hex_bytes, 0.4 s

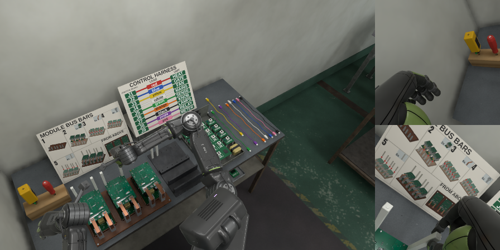R -265 1125 666, 0 100 -1, -57 0 82, 0, tips 15 36 124, 16 57 125, 7 45 63, -10 42 56, -22 42 51. L -376 958 313, 0 100 0, 99 0 -13, 65, tips 15 -6 124, 21 -87 125, 4 -87 125, -13 -87 122, -28 -90 109. Base. Camera 1339, 4 78 63, 100 -5 0

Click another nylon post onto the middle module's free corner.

8047D78087BE81B801FFF800800800800800800800800800800800800800800800800800800800800800509800800800800800800800800800800800800800800800800800800
